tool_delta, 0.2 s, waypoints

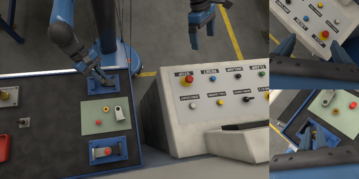R -78 590 220, 54 74 -40, -59 0 -80, 15. L 333 482 368, 44 76 -47, -73 0 -68, 94. Base. Camera 676, 10 95 29, 99 -10 0

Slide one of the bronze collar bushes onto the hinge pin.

R497500504500500500485 B500500500
